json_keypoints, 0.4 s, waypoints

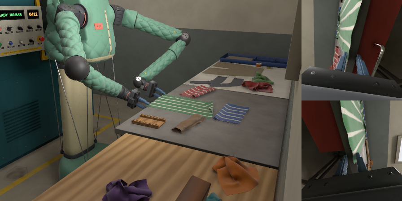R 581 -121 794, 95 6 -31, 31 2 95, 26. L 566 117 794, 95 -3 -31, -31 1 -95, 29. Base. Camera 1434 -1548 1393, -47 82 -32, 86 51 2
{"right": {"points": [466.7, -128.5, 831.3, 573.6, -121.6, 772.5, 587.7, -120.6, 816.3]}, "left": {"points": [451.7, 121.3, 831.7, 557.9, 117.7, 770.8, 573.2, 117.3, 817.0]}, "base": [0.0, 0.0, 0.000]}

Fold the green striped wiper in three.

{"right": {"points": [469.2, -127.8, 838.6, 579.0, -120.7, 788.9, 587.3, -120.1, 814.6]}, "left": {"points": [453.7, 121.0, 838.9, 563.2, 116.9, 787.9, 572.1, 116.6, 815.2]}}
